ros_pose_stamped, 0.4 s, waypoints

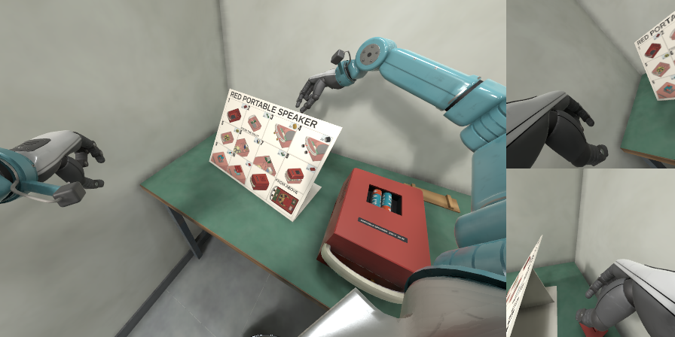R 605 -452 242, 17 49 -86, 95 -32 0, 12, tips 15 27 124, 15 66 126, 6 43 75. L 559 117 241, 41 -9 -91, -89 19 -42, 23, tips 15 -20 124, 15 -73 125, 6 -43 74. Base. Head -29 43. Camera 186 -40 482, 64 -35 -68, -48 -88 0
right_pose: {position: {x: 0.6046, y: -0.4516, z: 0.2417}, orientation: {x: -0.782, y: -0.563, z: -0.218, w: 0.153}}
right_gripper: {position: 0.0121}
right_thumb: {thumb_x: 0.0148, thumb_y: 0.0274, thumb_z: 0.1245}
right_index: {index_x: 0.0155, index_y: 0.0657, index_z: 0.1256}
right_middle: {middle_x: 0.0060, middle_y: 0.0433, middle_z: 0.0745}
left_pose: {position: {x: 0.5592, y: 0.1165, z: 0.2411}, orientation: {x: -0.613, y: 0.761, z: -0.169, w: 0.133}}
left_gripper: {position: 0.0234}
left_thumb: {thumb_x: 0.0154, thumb_y: -0.0200, thumb_z: 0.1241}
left_index: {index_x: 0.0153, index_y: -0.0734, index_z: 0.1253}
left_middle: {middle_x: 0.0065, middle_y: -0.0434, middle_z: 0.0743}
base: {forward: 0.0000, left: 0.0000, turn_left: 0.000}
head: {pan: -0.499, tilt: 0.751}

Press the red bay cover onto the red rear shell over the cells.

right_pose: {position: {x: 0.6290, y: -0.5185, z: 0.1081}, orientation: {x: -0.887, y: -0.348, z: -0.282, w: 0.111}}
right_gripper: {position: 0.0126}
right_thumb: {thumb_x: 0.0149, thumb_y: 0.0271, thumb_z: 0.1245}
right_index: {index_x: 0.0153, index_y: 0.0667, index_z: 0.1256}
right_middle: {middle_x: 0.0059, middle_y: 0.0432, middle_z: 0.0745}
left_pose: {position: {x: 0.5593, y: 0.1165, z: 0.2411}, orientation: {x: -0.613, y: 0.760, z: -0.169, w: 0.134}}
left_gripper: {position: 0.0231}
left_thumb: {thumb_x: 0.0152, thumb_y: -0.0202, thumb_z: 0.1241}
left_index: {index_x: 0.0145, index_y: -0.0734, index_z: 0.1252}
left_middle: {middle_x: 0.0065, middle_y: -0.0435, middle_z: 0.0744}
base: {forward: -0.0001, left: 0.0001, turn_left: 0.000}
